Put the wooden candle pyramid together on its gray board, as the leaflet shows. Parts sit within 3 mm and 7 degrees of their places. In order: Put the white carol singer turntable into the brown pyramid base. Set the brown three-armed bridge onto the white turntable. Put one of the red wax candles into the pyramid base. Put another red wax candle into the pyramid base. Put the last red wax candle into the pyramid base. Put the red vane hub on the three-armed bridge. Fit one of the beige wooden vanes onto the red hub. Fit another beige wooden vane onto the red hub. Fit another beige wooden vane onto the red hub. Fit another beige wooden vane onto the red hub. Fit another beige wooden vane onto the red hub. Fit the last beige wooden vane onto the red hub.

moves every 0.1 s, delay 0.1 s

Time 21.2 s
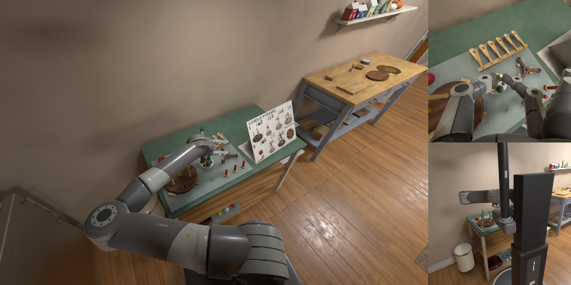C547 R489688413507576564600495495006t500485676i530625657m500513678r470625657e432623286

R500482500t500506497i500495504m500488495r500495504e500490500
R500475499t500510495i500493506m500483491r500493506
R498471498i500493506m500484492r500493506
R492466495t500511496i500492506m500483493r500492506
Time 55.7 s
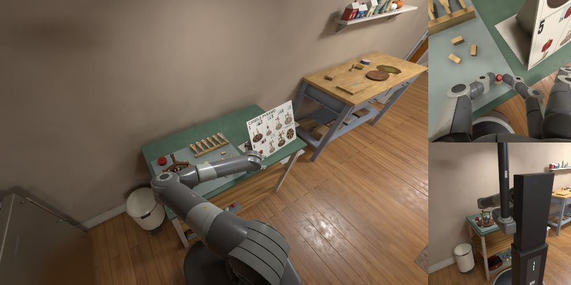C547 R548717409504582557600496498012t500480676i530621660m500516678r470624657e456649328

Rt500503499i500502498m500493497r500498502
R500499500t500507497i500498501m500488495r500494505
R500491500t500509496i500494504m500486494r500493506
R499484500500499500500i500493505r500492506e499493502
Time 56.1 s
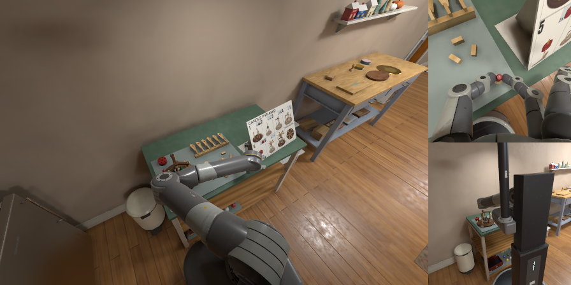C547 R548717409504582557600496498010t500481676i530619662m500514678r470623659e456649328

R497486500500493500500t500509496i500495504m500486494r500492506e502497504
R494491500500488500500t500509497i500498501r500492506
R488493500500485500500r500492505
R481494499500483500500r500492505
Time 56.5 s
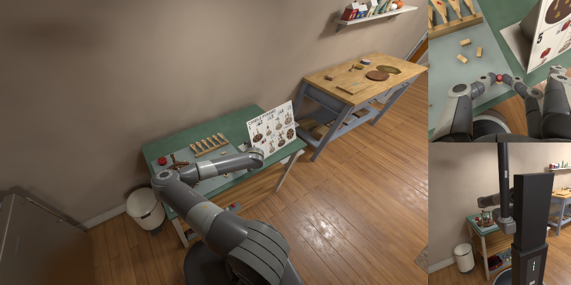C547 R546711409497582558599496510009t500482675i530607671m500514678r470612667e457647330

R474493498500482500500i500502498r500492505
R469493499499482501500r500492505e496496498
R465493499499482501500r500492505e494497495
R462494499500482501500r500492504
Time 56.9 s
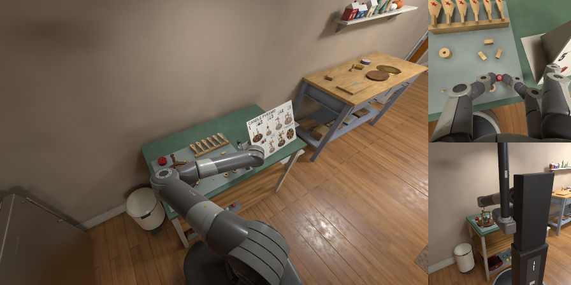C547 R535709408484582555594496533009t500482675i530602674m500514678r470604672e456645330

R461494499500482501500
R463494498500482500500
R468496499500482500500i500506496r500498501e496492498
R472497500499482501500e500493503
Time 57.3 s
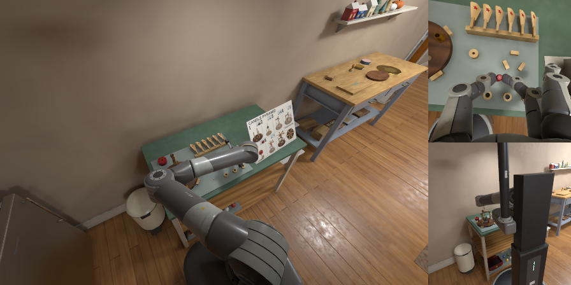C547 R518706407470582549582495558009t500482675i530602674m500514678r470596676e452641326

R475498501499482501500
R476498502500482501500
R474498502500482501500
R473498501499482500500
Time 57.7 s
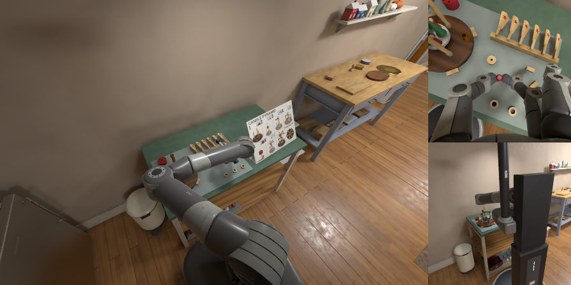C547 R504705407456581538560495580009t500482675i530603674m500514678r470595676e452636329

R473499501499482500500e501490504
R473499502500482500500e502492504
R473498503500482500500e501489504
R472498502500483500500e502487505
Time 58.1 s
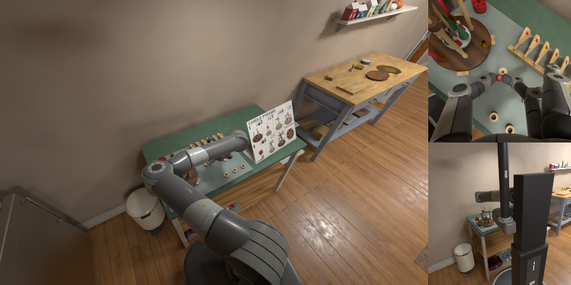C547 R493704408449582526539495592009t500482675i530603674m500514678r470595676e452633329

R472499502499483501500e502487505
R472499502499482500500e502490504
R472499502500482500500e501491502
R471498502500483500500e501491502
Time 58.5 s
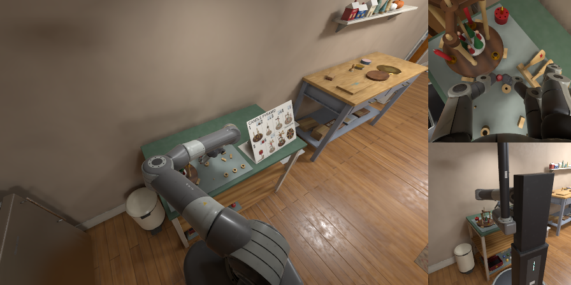C547 R481704408444582510512496599009t500482675i530603674m500514678r470595676e453627331

R472499502500483500500e503491505
R472500502500482501500e503495504
R473500503500483501500
R476502502500485500500
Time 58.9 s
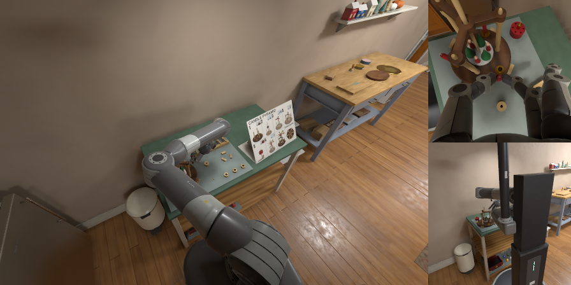C547 R466703409443582493482496598009t500482675i530603674m500514678r470595676e455624333

R484507501500489500500
R492509501501494500500
R498508500
R499504500
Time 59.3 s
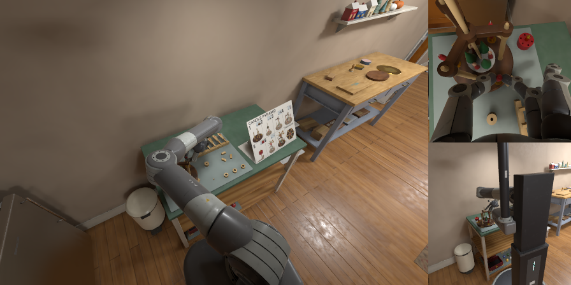C547 R461706409445582485468496595009t500482675i530603674m500514678r470595676e456625334

hold
hold
hold
R501501500499500501500
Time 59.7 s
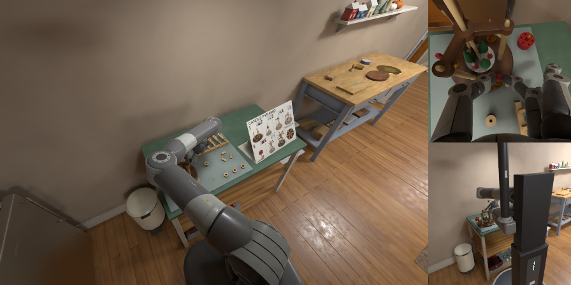C547 R460707409444582485468496595009t500482675i530603674m500514678r470595676e456625334

R502502501
R502503501
R501505500
R500507500
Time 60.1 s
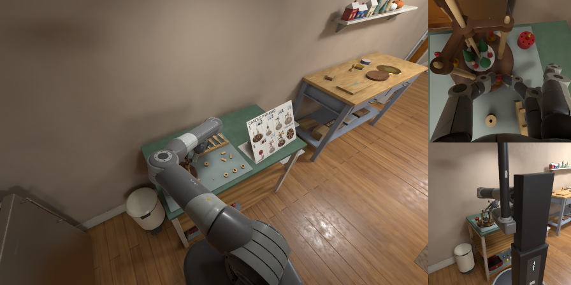C547 R461708410444581484468496595009t500482675i530603674m500514678r470595676e457626335

R500508500
R500508500e501510500
R500508500500500500500
R500506500
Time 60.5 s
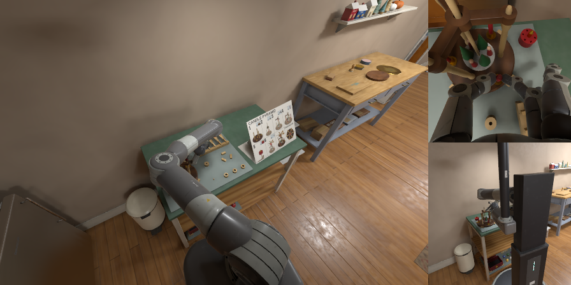C547 R461712410444581484468496595009t500482675i530603674m500514678r470595676e457629336

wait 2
Rm500487495
Rt500507497i500504497m500490496
Rt500502499i500502499m500497499
R500502500t500499500i500501500m500501500
Rt500498500m500502500
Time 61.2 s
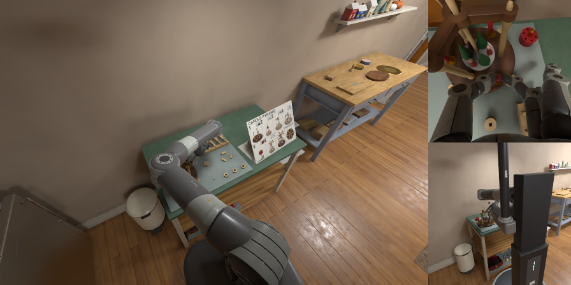C547 R461713410444581484468496595010t500481675i530603674m500515678r470595676e457630336

R500502500t500496500m500503500
R500500500t500495500i500499500m500504500
R500497500t500487500i500511493m500513500r500514492
R500489500t500481500i500516489m500520500r500519489
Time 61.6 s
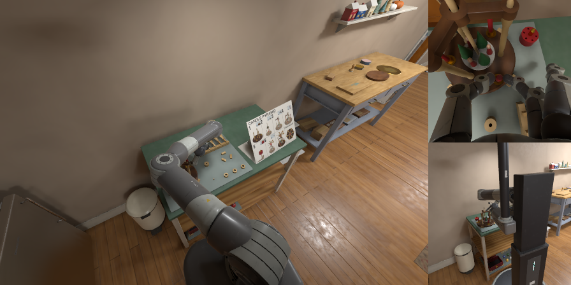C547 R461714410444581484468496595018t500477675i530602674m500518678r470595676e457630336

R499481501t500475500i500517488m500526500r500520488
R494478506t500479500i500511491m500522500r500518488
R487479514500500499500r500512491e500494500
R477481524501499498500i500505496r500508493e504501504
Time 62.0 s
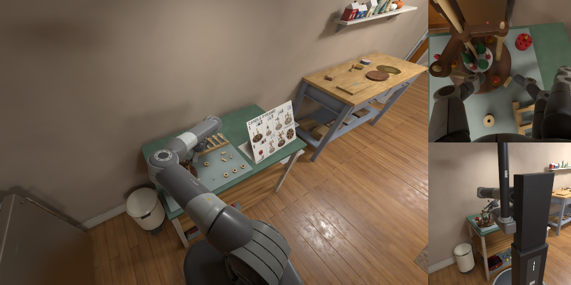C547 R459705412444581485468496595067t500454676i530619662m500544678r470619662e457625336

R469481530502499498500e506502506
R463484531502500498500i500505496r500502498e507503506
R459488528502500498500i500503497e508505506
R454494520503500498500e503507501
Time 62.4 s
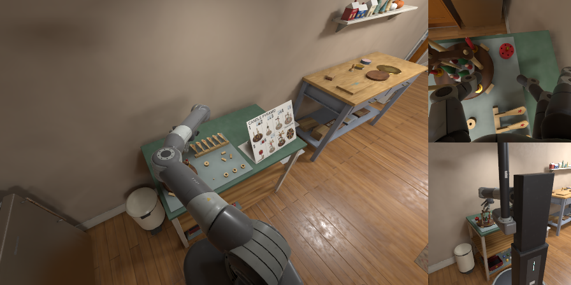C547 R444698424447584485467496594075t500450676i530624658m500548678r470624657e460626339

R451503510503501498500i500502498
R452513497503501499500
R457520487503500500500i500504496
R469528482503500500500e481515476
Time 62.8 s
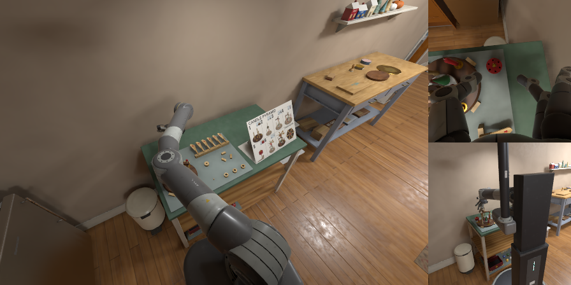C547 R424701426450586487466495594075t500450676i530622659m500548678r470624657e460629339

R482532481e484520478
R493530487501501500500
R499524495i500503497
R501513499
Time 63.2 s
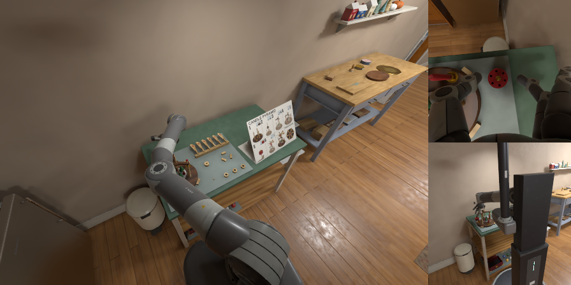C547 R417714420451586489466493594075t500450676i530622660m500548678r470624657e454636331

Ri500503497
hold
hold
R500507501t500504500m500496500
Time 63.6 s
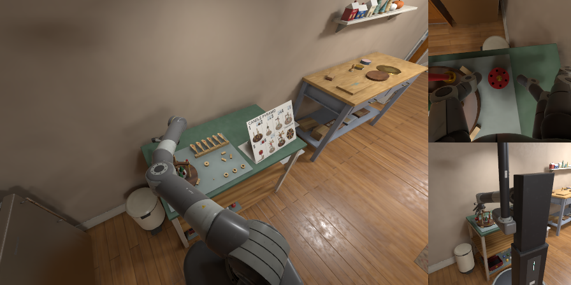C547 R417716420451586489467493594075t500450676i530621660m500548678r470624657e455637331

R500514501t500505500m500495500
R500518501
R500517501t500505500m500495500
R500516500t500505500m500495500e504511501
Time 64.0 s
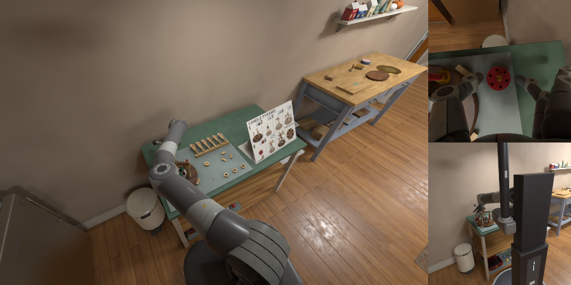C547 R417722420451586488467493594067t500454676i530621660m500544678r470624657e456639332

R500513500t500505500m500495500
R500508500t500505500m500495500
Rt500505500m500495500
Rt500505500m500495500
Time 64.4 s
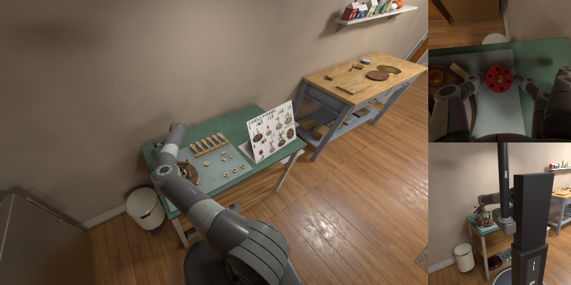C547 R417726420451586489467493594057t500458676i530621660m500538678r470624657e458642333

R500498500t500501500m500498500
R500490500t500504499i500502498m500492498r500497503
R501479500t500508499i500498502m500486497r500493506
R502467499500503500500t500510498i500494505m500485496r500493506e488485490
